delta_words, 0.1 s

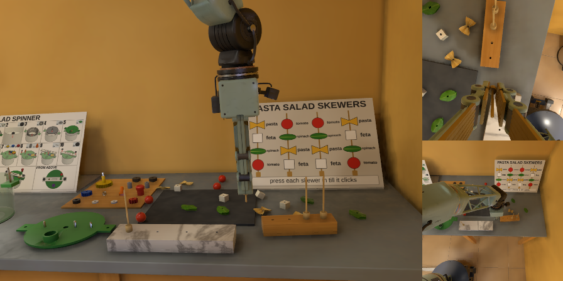R 61 271 776, 2 100 1, -9 1 -100, 14. Base. Camera 404, -1 21 98, 100 6 0

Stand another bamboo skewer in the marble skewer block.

R left 56 down 9 near 4 cw 1 tipleft 1 close 14 B500500500
